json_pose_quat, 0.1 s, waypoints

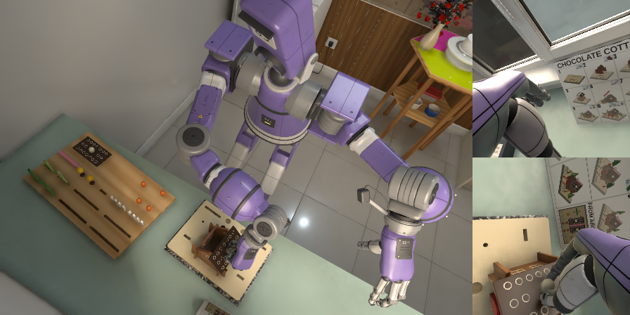R 485 107 124, -16 -58 -80, 80 40 -45, 5, tips 15 34 124, 15 62 125, 7 45 63, -10 43 56. L 463 399 397, 0 0 -100, -86 -50 0, 96, tips 15 12 123, 21 -106 124, 4 -106 125, -13 -107 122. Base. Camera 802 145 1057, -55 -16 -82, -47 87 14
{"right": {"position": [0.485, 0.107, 0.124], "rotation": [0.068, 0.451, 0.835, -0.308], "gripper": 0.005, "thumb": [0.015, 0.034, 0.124], "index": [0.015, 0.062, 0.125], "middle": [0.007, 0.045, 0.063], "ring": [-0.010, 0.043, 0.056]}, "left": {"position": [0.463, 0.399, 0.397], "rotation": [0.001, 0.867, -0.499, 0.001], "gripper": 0.096, "thumb": [0.015, 0.012, 0.123], "index": [0.021, -0.106, 0.124], "middle": [0.004, -0.106, 0.125], "ring": [-0.013, -0.107, 0.122]}, "base": [0.000, 0.000, 0.000]}

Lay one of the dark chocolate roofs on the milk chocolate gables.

{"right": {"gripper": 0.003, "ring": [-0.010, 0.042, 0.056]}, "left": {"position": [0.463, 0.400, 0.398], "rotation": [0.000, 0.866, -0.499, 0.001]}, "base": [0.001, 0.001, -0.001]}
